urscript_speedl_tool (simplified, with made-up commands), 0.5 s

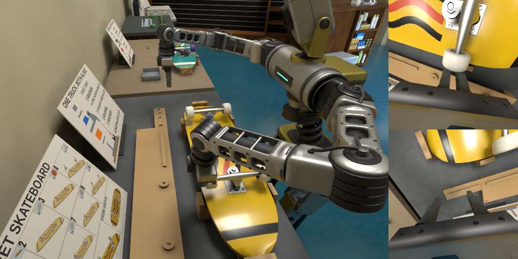R -118 442 1058, 0 100 0, 7 0 -100, 64. L 16 521 515, -5 96 28, 15 29 -95, 13. Base. Camera 645, 0 56 83, 100 1 0

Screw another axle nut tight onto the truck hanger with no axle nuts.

right: speedl(in_tool([0.000, 0.000, 0.000, 0.00, 0.00, 0.01]), a=5)
right: rq_move(208)
left: speedl(in_tool([0.000, 0.000, 0.000, 0.00, 0.00, 0.00]), a=5)
left: rq_move(190)
set_base([0.000, 0.000, 0.000])
